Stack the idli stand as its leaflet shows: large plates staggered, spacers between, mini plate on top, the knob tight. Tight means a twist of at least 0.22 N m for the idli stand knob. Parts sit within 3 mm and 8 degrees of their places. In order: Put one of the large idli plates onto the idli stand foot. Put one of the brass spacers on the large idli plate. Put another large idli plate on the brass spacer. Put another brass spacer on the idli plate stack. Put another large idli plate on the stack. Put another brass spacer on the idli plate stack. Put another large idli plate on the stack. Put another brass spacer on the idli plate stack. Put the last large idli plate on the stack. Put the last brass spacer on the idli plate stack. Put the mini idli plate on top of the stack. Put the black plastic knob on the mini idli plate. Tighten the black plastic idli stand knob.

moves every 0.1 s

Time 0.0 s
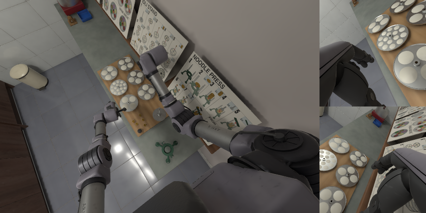C573 R480660363500600500443500582096t515488623i526605624m505606625r484606622l460602603e528637275 L416726314500600500557500418096t515512623i526395624m505394625r484394622l460398603e442624234 E466572

hold
Lm500502500
Lm500519499r501511501l500502501
Lm500544485r504542494l505524507
Lm500554462r505562467l511553495
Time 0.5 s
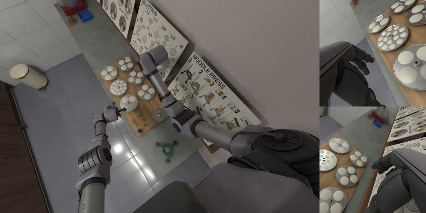C573 R480660363500600500443500582096t515488623i526605624m505606625r484606622l460602603e528637275 L416726315500600500557500418085t515512623i526395624m505429616r487425619l464414609e442624234 E466572

Li500501500m500539457r503549448l512559467
Lm500516470r501520459l507536454
Lr500504480l501509467
Li500499500m500501494r500501493l499498486
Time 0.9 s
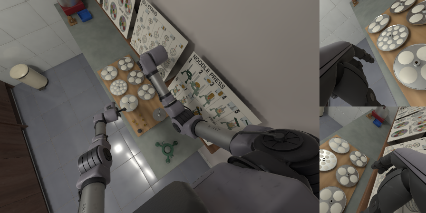C573 R480660363500600500443500582096t515488623i526605624m505606625r484606622l460602603e528637275 L416726315500600500557500418071t515512623i526396624m505456578r489461570l473463564e442624234 E466572

Lm500500496r500500495l500499494
Lm500500497
L498501499500499500500
L495502497501498500500
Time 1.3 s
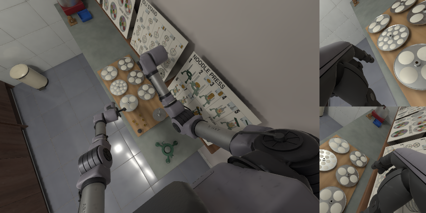C573 R480660363500600500443500582096t515488623i526605624m505606625r484606622l460602603e528637275 L416726314500600500558500419072t515512623i526395625m505456575r489460567l473462560e442624234 E466572

L492504495502497501500
L489505493503496501500
L486506491503494502500
L482506489504493502500
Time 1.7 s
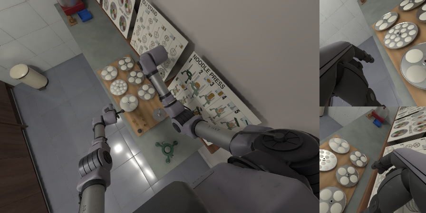C573 R480660363500600500443500582096t515488623i526605624m505606625r484606622l460602603e528637275 L410728311498600504563505423072t515512623i526395625m505456574r489460567l473462560e441626231 E466572

L480508486505492502500
L478508484506492502500
L475508482508491503500
L474508479509491503500
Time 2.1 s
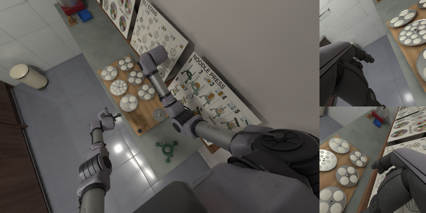C573 R480660363500600500443500582096t515488623i526605624m505606625r484606622l460602603e528637275 L401731305493599513572514432072t515512623i526395625m505456574r489460567l473462560e440630226 E466572

L472508476509491502500
L471506474510491502500
L470505473511492502500
L472505470511493501500
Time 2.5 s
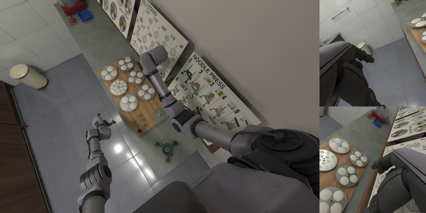C573 R480660363500600500443500582096t515488623i526605624m505606625r484606622l460602603e528637275 L389734294489596526578525443072t515512623i526395625m505456574r489460567l473462560e439635217 E466572

L472502469512494501500
L473501466512494500500
L475501463512495499500
L476498463512497497500
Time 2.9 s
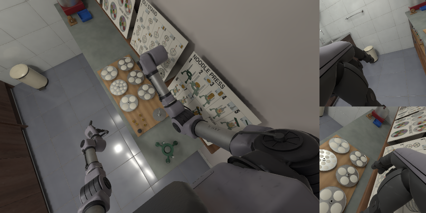C573 R480660363500600500443500582096t515488623i526605624m505606625r484606622l460602603e528637275 L379734281487590541582533454072t515512623i526395625m505456574r489460567l473462560e439640205 E466572

L480497463511498496500e501511466
L481496460510499495500e502510464
L485494460509500494500e503509463
L485493457508501492500e501507461
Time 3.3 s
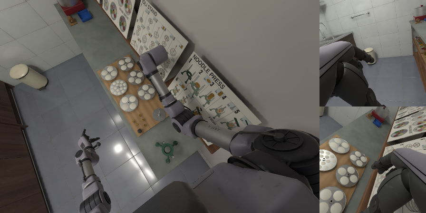C573 R480660363500600500443500582096t515488623i526605624m505606625r484606622l460602603e528637275 L372732265493585553585533458072t515512623i526395625m505456574r489460567l473462560e439644191 E466572

L488492458506501491500
L490492458504500489500
L492491458502500489500
L494490457500499488500
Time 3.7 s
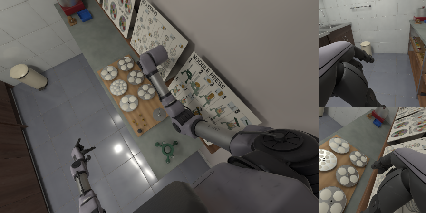C573 R480660363500600500443500582096t515488623i526605624m505606625r484606622l460602603e528637275 L368729248506582557589522459072t515512623i526395625m505456574r489460567l473462560e439645175 E466572

L494489458498498488500
L495488460497497488500
L495487461496496488500
L495486462495494489500
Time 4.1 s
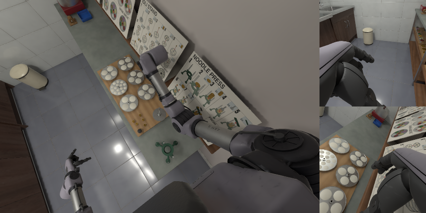C573 R480660363500600500443500582096t515488623i526605624m505606625r484606622l460602603e528637275 L367724231518583553592504462072t515512623i526395625m505456574r489460567l473462560e440643160 E466572

L496485466494493490500
L496484468493492492500
L495483471493491493500
L495482474494490495500
